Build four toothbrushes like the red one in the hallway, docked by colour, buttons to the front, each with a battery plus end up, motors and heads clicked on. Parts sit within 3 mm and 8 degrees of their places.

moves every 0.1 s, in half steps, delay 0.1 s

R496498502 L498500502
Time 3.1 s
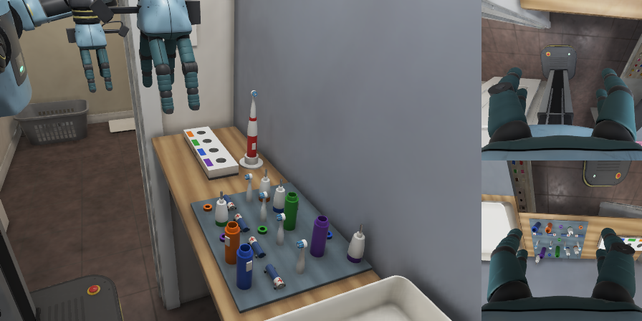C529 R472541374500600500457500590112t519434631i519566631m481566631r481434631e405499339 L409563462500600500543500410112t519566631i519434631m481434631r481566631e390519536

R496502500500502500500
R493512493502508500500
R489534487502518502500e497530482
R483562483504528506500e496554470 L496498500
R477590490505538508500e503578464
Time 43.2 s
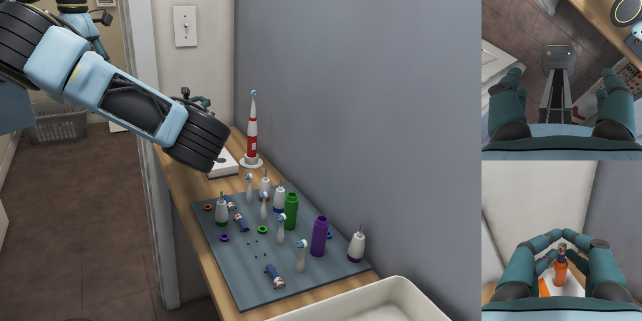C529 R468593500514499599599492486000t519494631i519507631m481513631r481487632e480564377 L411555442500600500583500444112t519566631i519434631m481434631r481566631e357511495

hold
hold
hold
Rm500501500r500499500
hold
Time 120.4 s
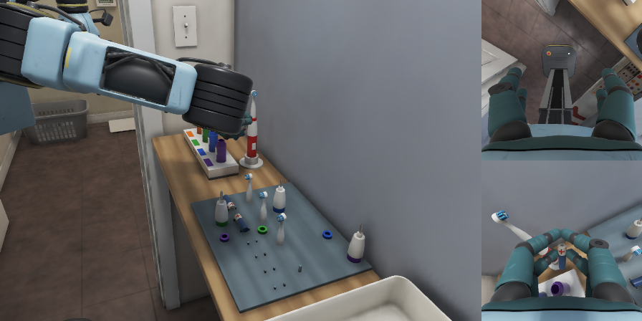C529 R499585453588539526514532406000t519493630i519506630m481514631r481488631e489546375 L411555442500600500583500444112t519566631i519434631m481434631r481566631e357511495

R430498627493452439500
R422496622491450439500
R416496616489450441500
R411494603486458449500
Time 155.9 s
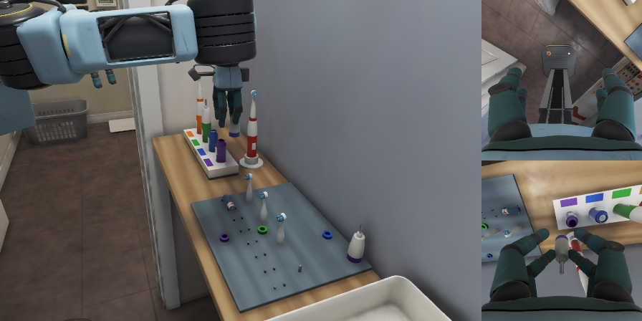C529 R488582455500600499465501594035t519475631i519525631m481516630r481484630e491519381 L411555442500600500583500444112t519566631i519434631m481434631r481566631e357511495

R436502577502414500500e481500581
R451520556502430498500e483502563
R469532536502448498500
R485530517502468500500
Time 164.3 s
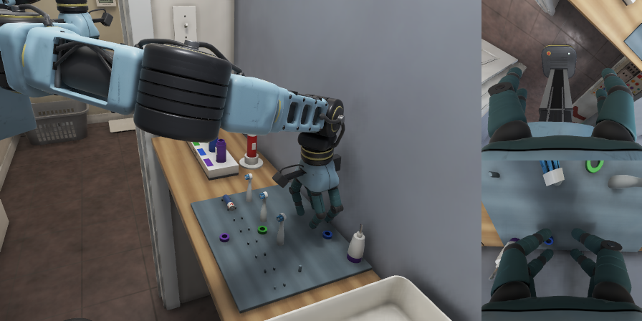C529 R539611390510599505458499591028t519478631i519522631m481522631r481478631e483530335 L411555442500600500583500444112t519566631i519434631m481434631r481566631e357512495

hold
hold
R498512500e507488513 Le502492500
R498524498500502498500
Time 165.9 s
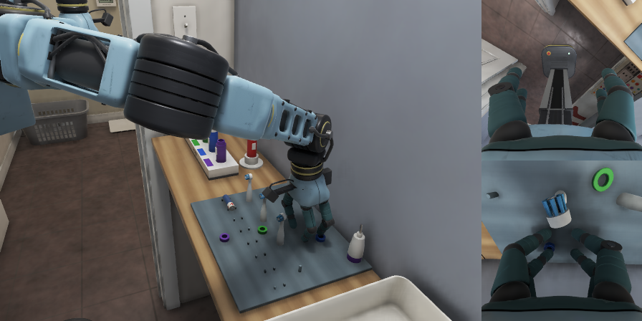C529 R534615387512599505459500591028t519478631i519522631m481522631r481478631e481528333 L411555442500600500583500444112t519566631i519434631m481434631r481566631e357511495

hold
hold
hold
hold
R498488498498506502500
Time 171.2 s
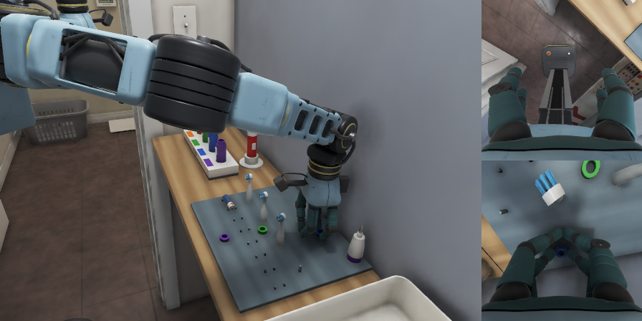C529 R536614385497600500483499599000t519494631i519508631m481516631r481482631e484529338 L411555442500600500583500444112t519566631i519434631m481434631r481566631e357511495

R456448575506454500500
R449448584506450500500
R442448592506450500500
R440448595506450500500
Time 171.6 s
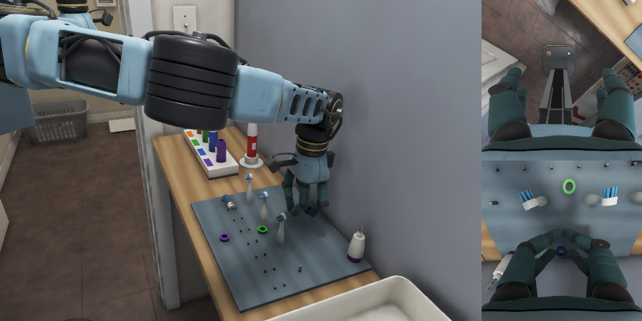C529 R529606396496600502459497591000t519494631i519508631m481516631r481482631e485528339 L411555442500600500583500444112t519566631i519434631m481434631r481566631e357511495

R436450599504450498500
R431450603504450498500
R427450606504450498500e520492548
R425448608504450498500e524490556
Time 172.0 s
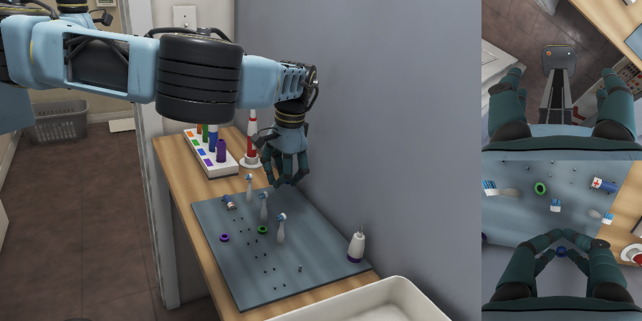C529 R520599412497600503436495576000t519494631i519508631m481516631r481482631e487528345 L411555442500600500583500444112t519566631i519434631m481434631r481566631e357511495

R421448612504452498500e525488566
R419448612502452498500e522490574
R419446614502454498500e519488584
R419446612500454498500e516484594
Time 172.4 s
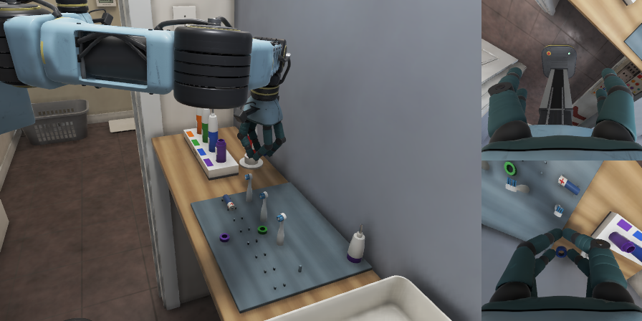C529 R507591430497600504418495557000t519494631i519508631m481516631r481482631e491526356 L411555442500600500583500444112t519566631i519434631m481434631r481566631e357511495

R417446612498456498500e512478599
R415446611498458498500
R417444612496458498500
R417444610496458498500
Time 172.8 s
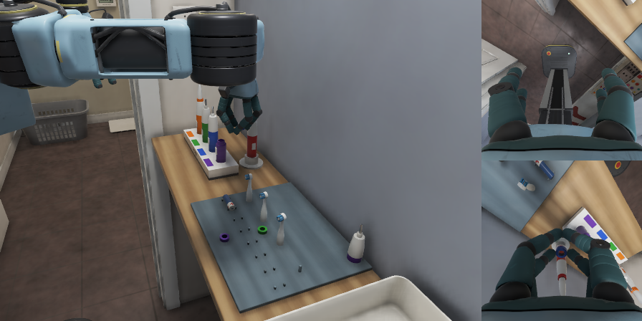C529 R495582447497600502406497535000t519494631i519508631m481516631r481482631e492522372 L411555442500600500583500444112t519566631i519434631m481434631r481566631e357511495

R424450600494460498500
R431460589494462498500
R449482564496468498500
R465502541498476500500
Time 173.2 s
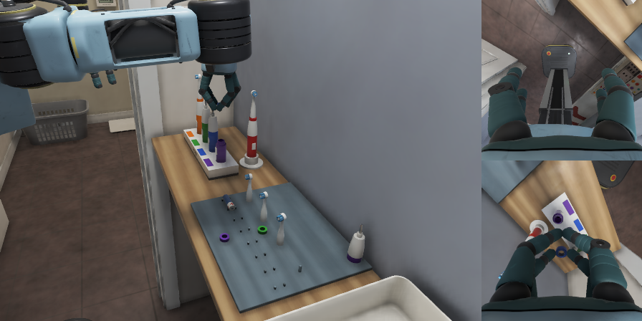C529 R483575463499600498401499514000t519494631i519508631m481516631r481482631e489520389 L411555442500600500583500444112t519566631i519434631m481434631r481566631e357511495

R480510520
hold
hold
hold
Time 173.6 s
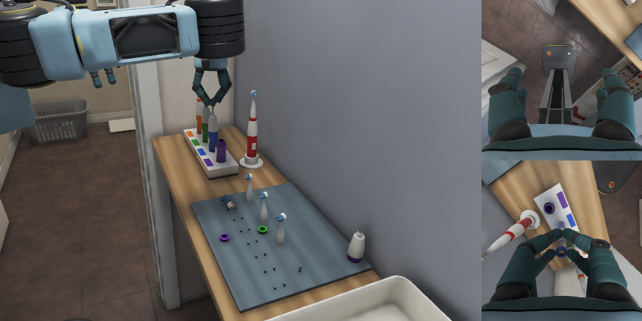C529 R480576467499600497400499506000t519494631i519508631m481516631r481482631e488520392 L411555442500600500583500444112t519566631i519434631m481434631r481566631e357511495

hold
R498504498
R498510498
R498516496
R498518498500498502500
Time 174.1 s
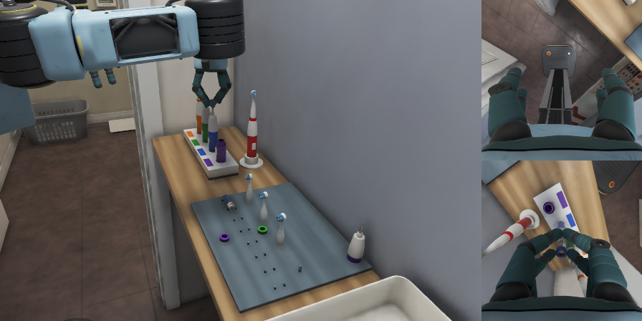C529 R480577467499600497400499506000t519494631i519508631m481516631r481482631e488521392 L411555442500600500583500444112t519566631i519434631m481434631r481566631e357511495

R498522498
R498524500500500500500
R496528500
R496530498e500508502
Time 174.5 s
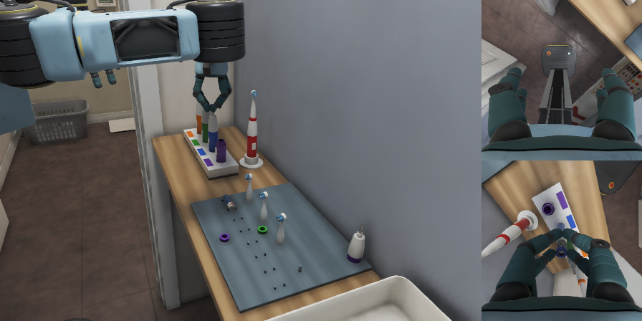C529 R480581467498600497400498506000t519494631i519508631m481516631r481482631e488523392 L411555442500600500583500444112t519566631i519434631m481434631r481566631e357511495

R496528498e500504504 Le500496500
R498522498
hold
hold
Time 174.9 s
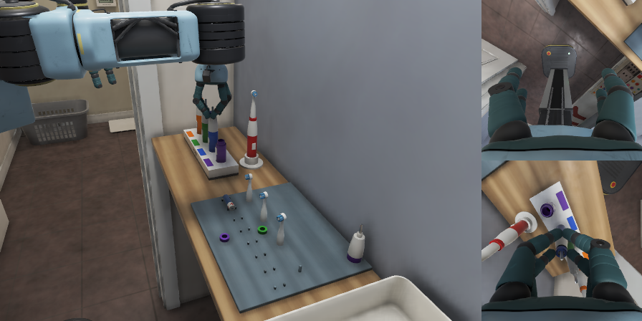C529 R480585466498600497400498506000t519494631i519508631m481516631r481482631e488523392 L411555442500600500583500444112t519566631i519434631m481434631r481566631e357510495

R496500500
hold
hold
Rm500501500r500499500
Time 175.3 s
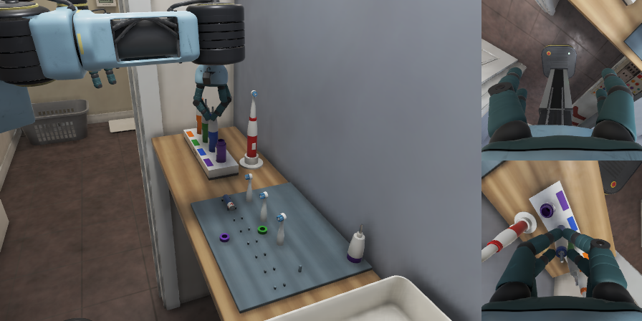C529 R480586467498600497400499506000t519494631i519508631m481516631r481482631e488523392 L411555442500600500583500444112t519566631i519434631m481434631r481566631e357510495

hold
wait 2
Rm500501500r500499500
hold
hold
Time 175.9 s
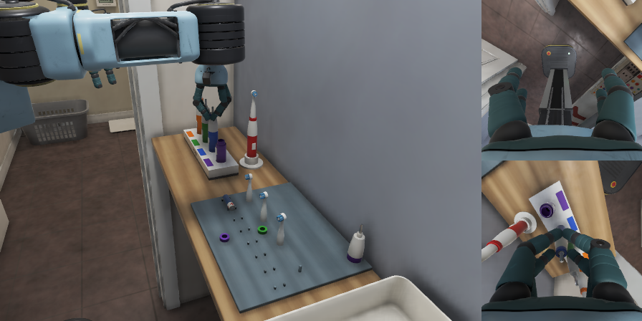C529 R480586467498600497400498506000t519494631i519508631m481518631r481480632e488523392 L411555442500600500583500444112t519566631i519434631m481434631r481566631e357510495

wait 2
R498472500t500486500i500511500m500502500
R500448494500502500500
R511444465498518500500t500489500
R524460428498536498500
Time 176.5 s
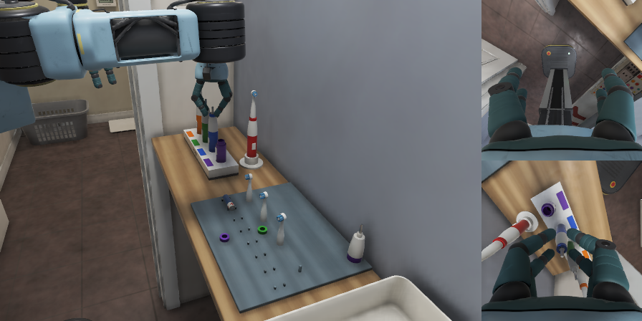C529 R481580465498600497400499508020t519481631i519518631m481519631r481480632e489522391 L411555442500600500583500444112t519566631i519434631m481434631r481566631e357510495

R538490397496556498500
R548514377496566496500
R553532370496574496500
R553542368498578496500
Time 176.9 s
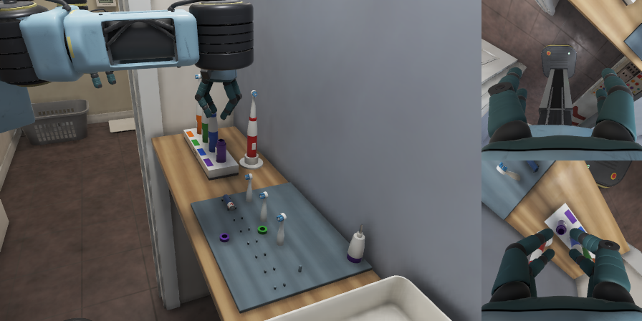C529 R488581448499600496408500539023t519481631i519519631m481520631r481480632e492522374 L411555442500600500583500444112t519566631i519434631m481434631r481566631e357510495

R553546368500580496500
R549546370502580496500
R544548373504576496500
R538552383504572498500
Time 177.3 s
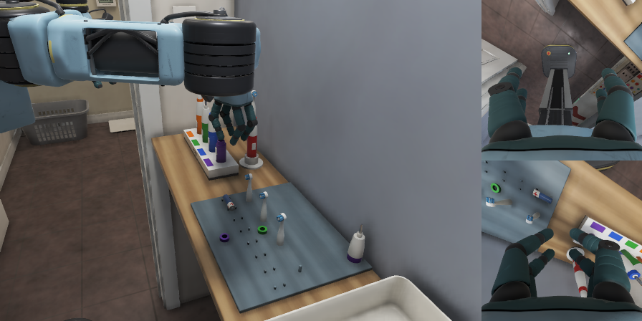C529 R497588428500600498433501574023t519481631i519519631m481520631r481480632e490525353 L411555442500600500583500444112t519566631i519434631m481434631r481566631e357510495

R527556410502560498500
R515556441502544498500
R507540468500526498500
R501522486
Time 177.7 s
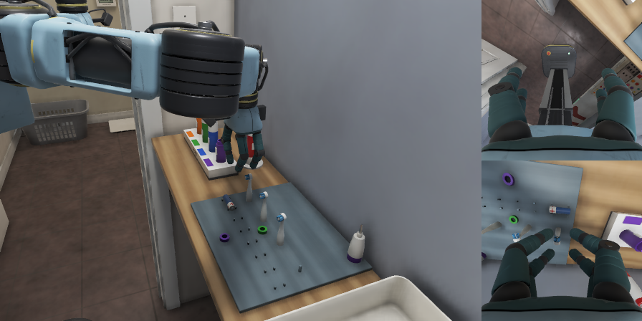C529 R501597417500600500456500590023t519481631i519519631m481520631r481480632e486527343 L411555442500600500583500444112t519566631i519434631m481434631r481566631e357510495

hold
R496502498500502500500
hold
hold
R498512498
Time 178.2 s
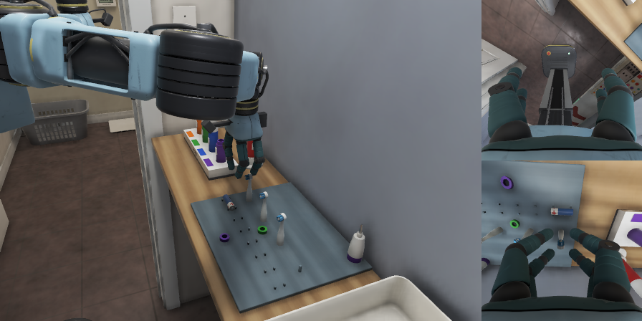C529 R501598416500600500458500591023t519481631i519519631m481520631r481480632e486527342 L411555442500600500583500444112t519566631i519434631m481434631r481566631e357510495

R500526496
R498542496500498500500
R498552498
R498556498
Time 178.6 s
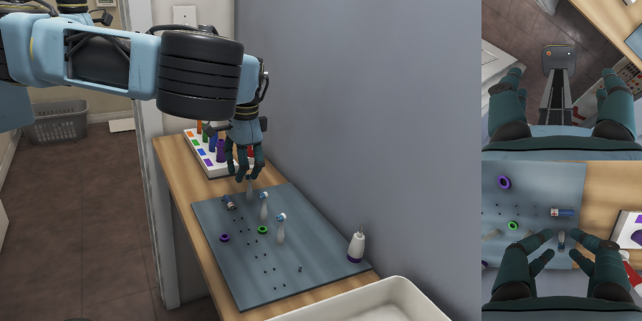C529 R501603416500600500458500591023t519481631i519519631m481520631r481480632e487528343 L411555442500600500583500444112t519566631i519434631m481434631r481566631e357510495

R496554500
R498544500
R496532500
R496518500
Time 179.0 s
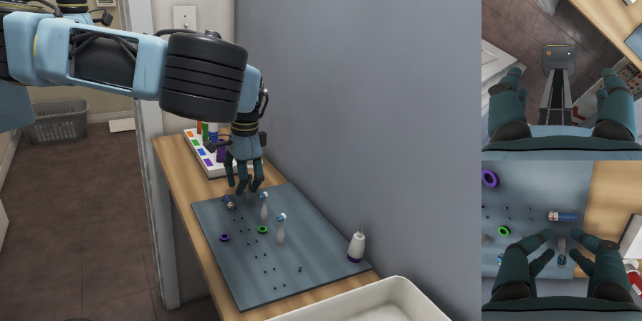C529 R501611416500600500458500591023t519481631i519519631m481520631r481480632e487529345 L411555442500600500583500444112t519566631i519434631m481434631r481566631e357510495

hold
R498502498
hold
hold
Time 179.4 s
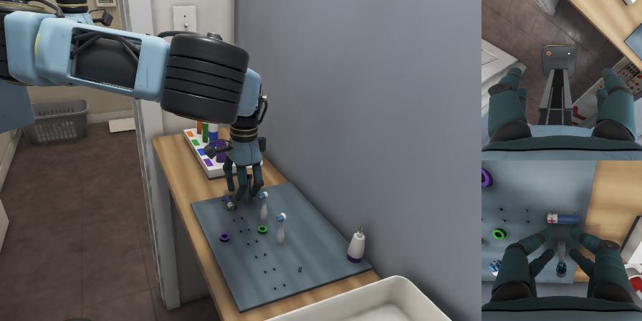C529 R501613416500600500458500591023t519481631i519519631m481520631r481480632e487529345 L411555442500600500583500444112t519566631i519434631m481434631r481566631e357510495

hold
Rm500493500r500507500
Rm500480492r500520492
Rm500480492r500520492
Rm500481491r500519491
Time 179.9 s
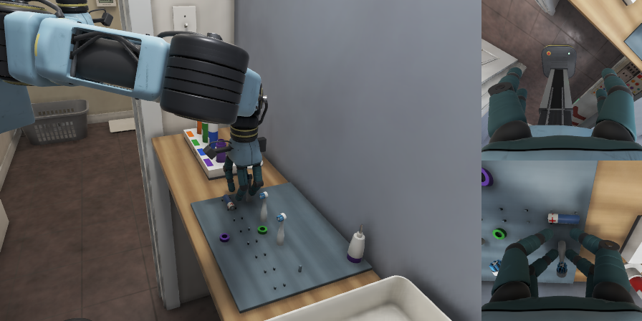C529 R501613416500600500458500591023t519481631i519519631m481511629r481489629e487529345 L411555442500600500583500444112t519566631i519434631m481434631r481566631e357510495

Rm500482490r500519490
hold
hold
hold
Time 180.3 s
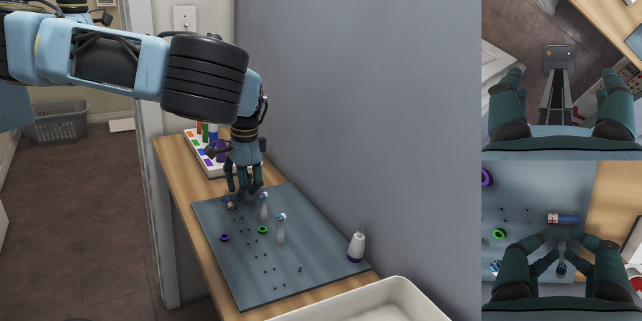C529 R501613416500600500458500591023t519481631i519519631m481510629r481489629e487529345 L411555442500600500583500444112t519566631i519434631m481434631r481566631e357510495

Rm500482491
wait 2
R496472502
R493446509
R483424539498498498500
R470416570498494496500e518486548 Le498500500
R460416597498492496500e526482576
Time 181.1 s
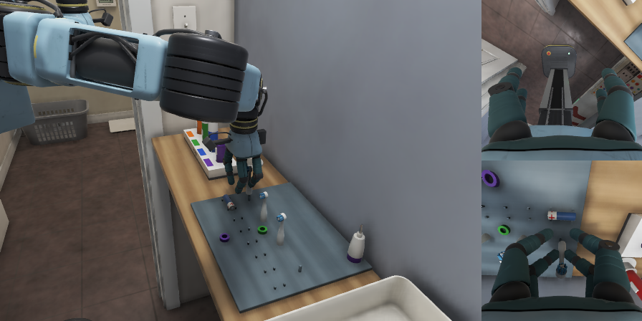C529 R500605418500600500457500590023t519481631i519519631m481510629r481489629e488528347 L411555442500600500583500444112t519566631i519434631m481434631r481566631e357510495

R455418611498492496500
R451420614498494496500
R447422614498496498500
R445422614498496498500
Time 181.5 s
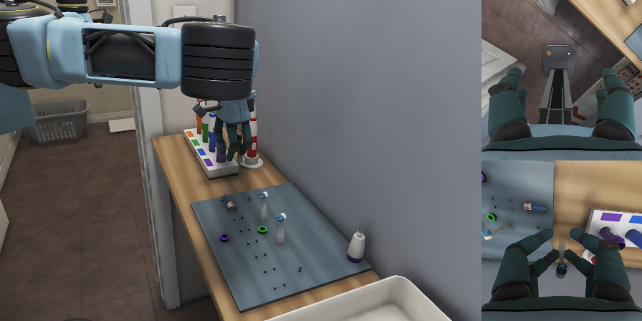C529 R493592436503600499454502589023t519481631i519519631m481510629r481489629e492525362 L411555442500600500583500444112t519566631i519434631m481434631r481566631e357510495

R445422614
R443420614500498500500
R443420610
R446424600502500502500e480470601
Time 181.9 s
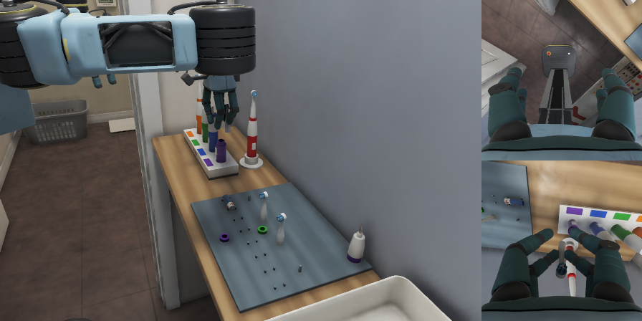C529 R485580453503600498453504588023t519481631i519519631m481510629r481489629e491521381 L411555442500600500583500444112t519566631i519434631m481434631r481566631e357510494

R451434588e475470590 Le504508500
R458460567502500502500e478480568
R470484548e482490553
R480498526
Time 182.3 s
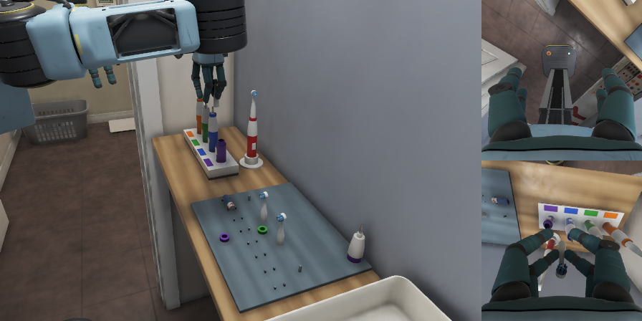C529 R477571467502600498453503588023t519481631i519519631m481510629r481489629e487517393 L411555442500600500583500444112t519566631i519434631m481434631r481566631e357511495

hold
hold
R498500500
hold
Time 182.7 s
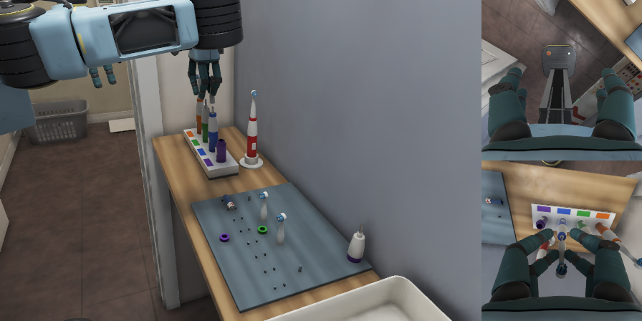C529 R476571469502600498452502588023t519481631i519519631m481510629r481489629e487517394 L411555442500600500583500444112t519566631i519434631m481434631r481566631e357511495

hold
R498504498
R498510496500500502500
R498514496
R498518498
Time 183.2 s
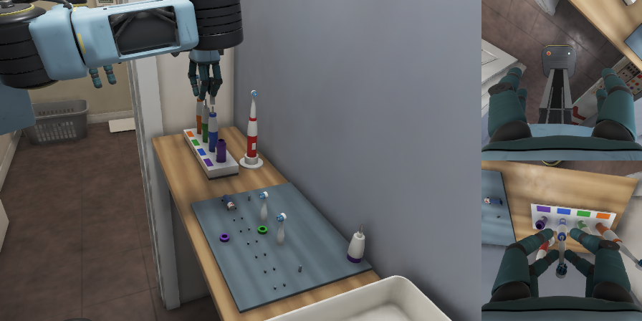C529 R476573469501600498452502588023t519481631i519519631m481510629r481489629e487518394 L411555442500600500583500444112t519566631i519434631m481434631r481566631e357511495

R498522498
R498528500
R498530500
R496534498
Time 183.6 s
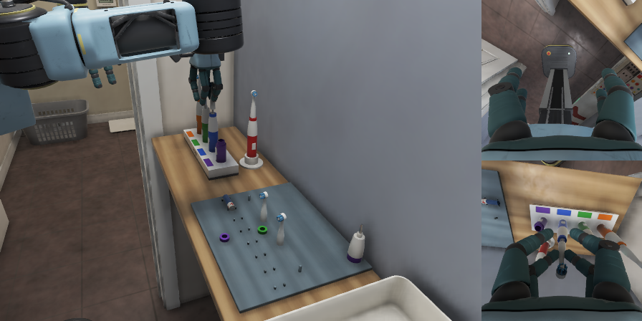C529 R476576469501600498452502588023t519481631i519519631m481510629r481489629e487519394 L411555442500600500583500444112t519566631i519434631m481434631r481566631e357511495

R498534498
R498534498
R498534500
R498530498
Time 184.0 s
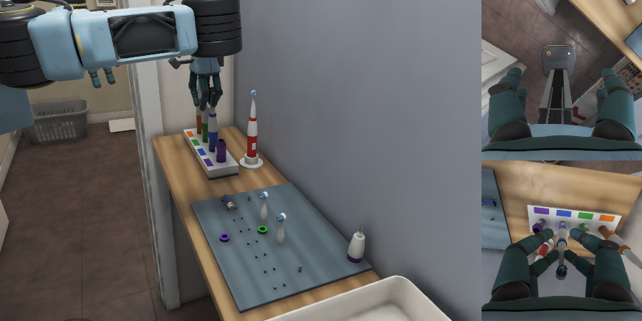C529 R476579469502600499453501588023t519481631i519519631m481510628r481489628e487521394 L411555442500600500583500444112t519566631i519434631m481434631r481566631e357511495

hold
R500526498
R502518498
R502508498
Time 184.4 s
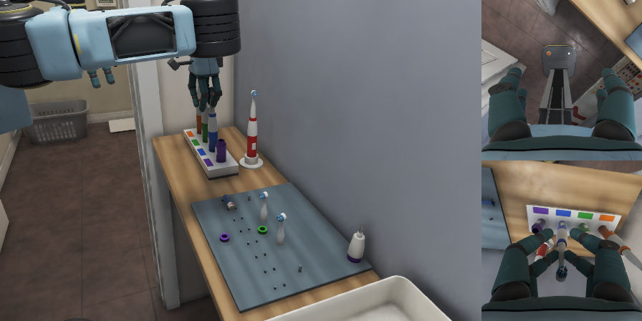C529 R476580469502600500452501588023t519481631i519519631m481510627r481489628e487521394 L411555442500600500583500444112t519566631i519434631m481434631r481566631e357511495

R500498498
R500488498
R498482498
R496480498500500502500
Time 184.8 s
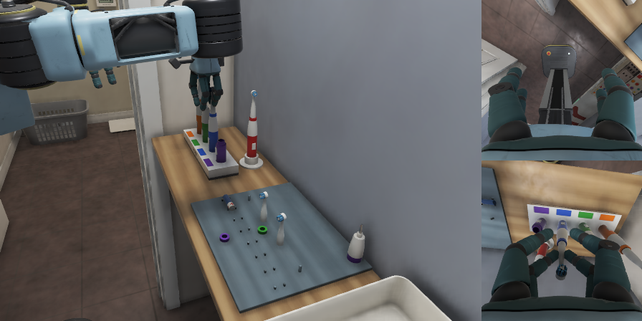C529 R476579469501600498452502588023t519481631i519519631m481510628r481489629e487521394 L412555442500600500583500444112t519566631i519434631m481434631r481566631e357511495

R496482496
hold
R496492498
hold
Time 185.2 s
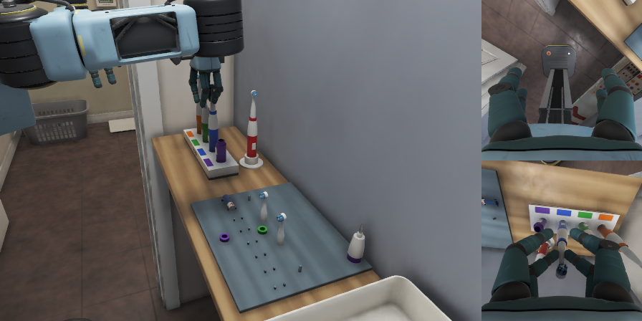C529 R476577469501600499452501588023t519481631i519519631m481510629r481489629e487520394 L411555442500600500583500444112t519566631i519434631m481434631r481566631e357511495

hold
hold
hold
R496504498
R496510498
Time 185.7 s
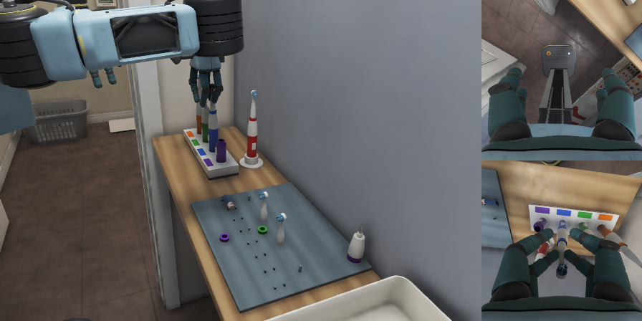C529 R476576469501600499452501588023t519481631i519519631m481510629r481489629e487520394 L411555442500600500583500444112t519566631i519434631m481434631r481566631e357511495

R496514498
R498512500
hold
hold
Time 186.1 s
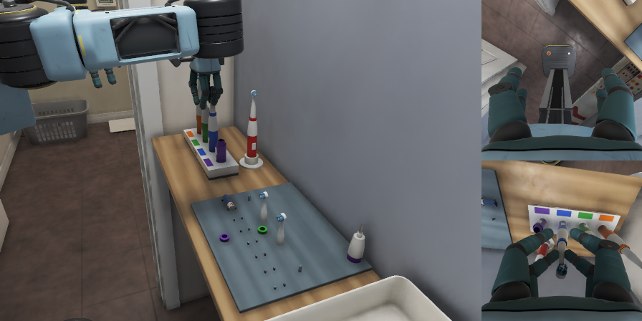C529 R476579469501600499452502588023t519481631i519519631m481510629r481489629e487521394 L411555442500600500583500444112t519566631i519434631m481434631r481566631e357511495

hold
Rm500500498r500500498
Rm500509498r500490499
Rr500492498
Rm500508498r500491498
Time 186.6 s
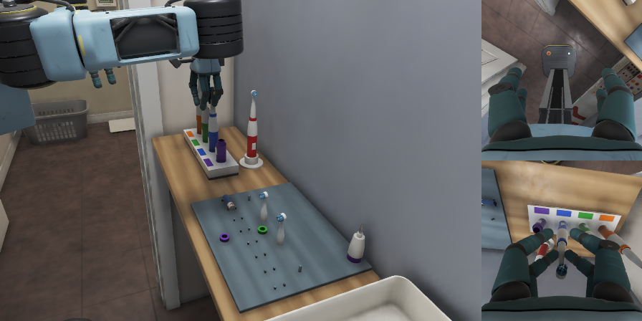C529 R476579469501600499452502588023t519481631i519519631m481514627r481485628e487521394 L411555442500600500583500444112t519566631i519434631m481434631r481566631e357511495

Rm500506502r500495501
Rm500503503r500498503
Rm500500503r500501503
Rm500499503r500502503
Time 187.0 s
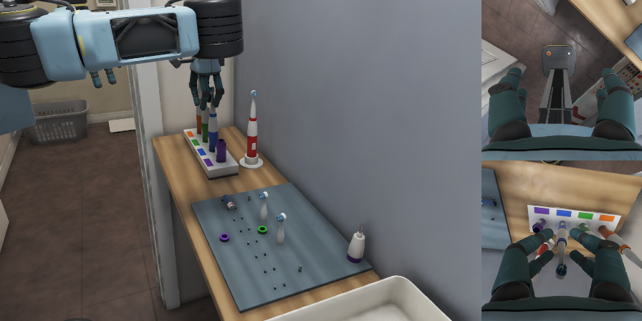C529 R476579469501600499452502588023t519481631i519519631m481521629r481479629e487521394 L411555442500600500583500444112t519566631i519434631m481434631r481566631e357511495

hold
hold
hold
hold
R487472493m500499500e498482502
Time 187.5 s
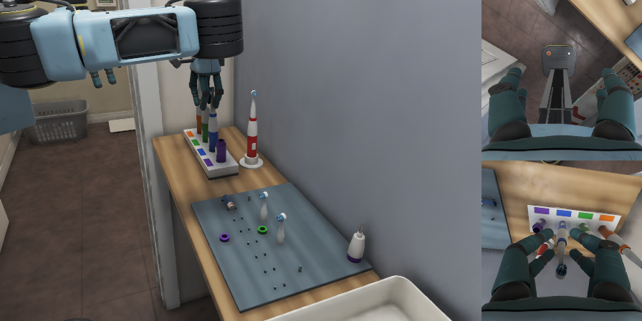C529 R476579469501600499452502588023t519481631i519519631m481520631r481480631e487521394 L411555442500600500583500444112t519566631i519434631m481434631r481566631e357511495

R477440488500498500500
R475404486500492500500
R479388482500480500500
R483420457500460502500
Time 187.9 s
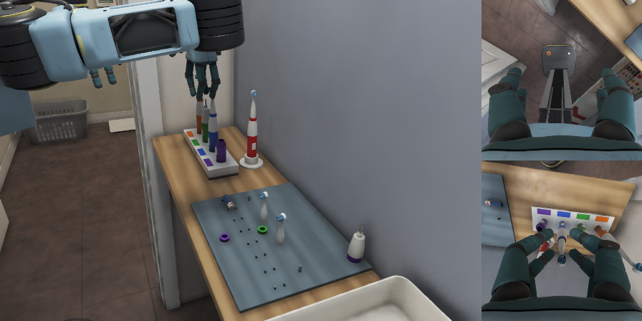C529 R473567467501600499449501586023t519481631i519519631m481519631r481481631e487516393 L411555442500600500583500444112t519566631i519434631m481434631r481566631e357511495

R490472427502442502500
R500526400502434504500
R511560387502434504500e523530388
R522578381500438504500
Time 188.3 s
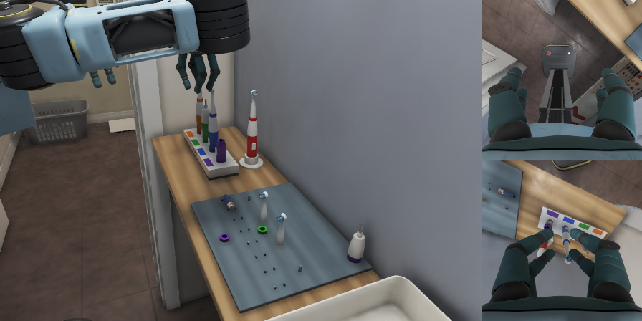C529 R474566455500600501425499566023t519481631i519519631m481519631r481481631e491518380 L411555442500600500583500444112t519566631i519434631m481434631r481566631e357511495

R528588382500440502500
R534590382500440502500
R537590385500440500500
R541588387498440500500
